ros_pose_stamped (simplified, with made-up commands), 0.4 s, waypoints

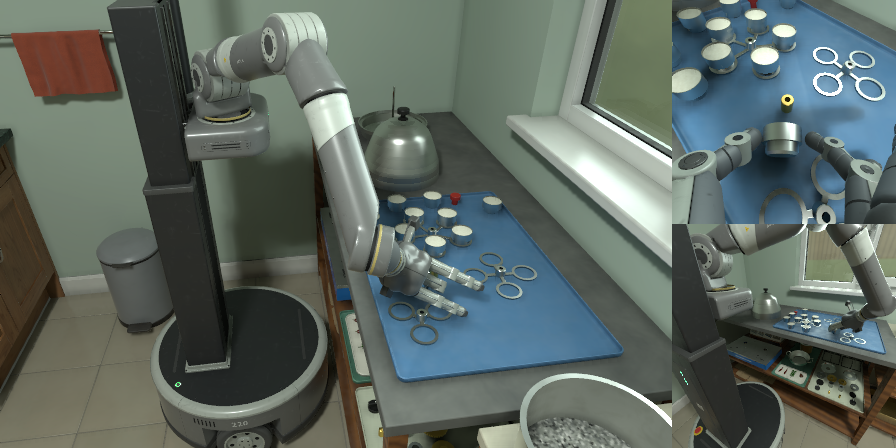R 463 -442 823, 50 51 -70, 71 -70 0, 54, tips 0 -40 176, 30 126 155, 0 37 178, -30 113 167. Base. Camera 178 -1257 1508, 11 84 -54, 99 -14 -2
pose: {position: {x: 0.4629, y: -0.4417, z: 0.8231}, orientation: {x: -0.851, y: -0.356, z: -0.358, w: 0.148}}
gripper: {position: 0.0540}
thumb: {thumb_x: 0.0000, thumb_y: -0.0404, thumb_z: 0.1755}
index: {index_x: 0.0303, index_y: 0.1261, index_z: 0.1554}
middle: {middle_x: 0.0000, middle_y: 0.0369, middle_z: 0.1777}
ring: {ring_x: -0.0303, ring_y: 0.1127, ring_z: 0.1669}
base: {forward: 0.0000, left: 0.0000, turn_left: 0.000}

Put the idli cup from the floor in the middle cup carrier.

pose: {position: {x: 0.4651, y: -0.4394, z: 0.8337}, orientation: {x: -0.892, y: -0.377, z: -0.232, w: 0.096}}
gripper: {position: 0.0732}
thumb: {thumb_x: 0.0000, thumb_y: -0.0491, thumb_z: 0.1755}
index: {index_x: 0.0303, index_y: 0.1251, index_z: 0.1564}
middle: {middle_x: 0.0000, middle_y: 0.0463, middle_z: 0.1777}
ring: {ring_x: -0.0303, ring_y: 0.1229, ring_z: 0.1583}
base: {forward: -0.0001, left: 0.0000, turn_left: 0.000}
